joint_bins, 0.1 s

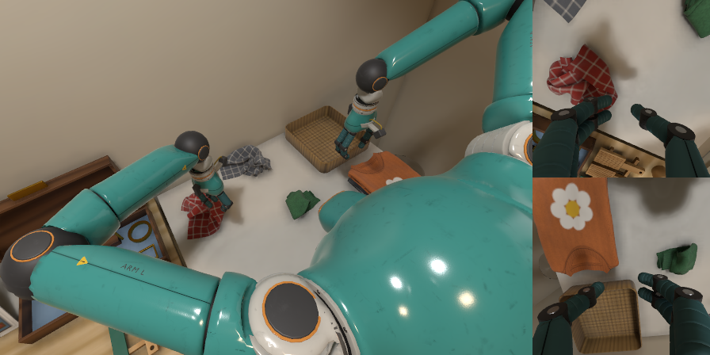R joints 129 77 -117 134 105 -64 -15, 333 -212 983, 0 -1 -100, 7 100 -1, 46, tips 0 -32 145, 12 31 146, -12 31 147. L joints 93 70 -83 115 -86 78 -90, 423 211 936, 0 0 -100, -90 -43 0, 26, tips 0 22 145, 12 -21 147, -12 -21 147. Torso joints 473. Base. Camera 1 254 1545, 55 -27 -79, -53 -85 -8

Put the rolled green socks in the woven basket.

128 110 129 123 129 135 137 92 128 128 128 128 128 128 128 128 128 122 131 126 124 123 121 94 52 128 128 128 128 128 128 128 128 128 128 128 128 128
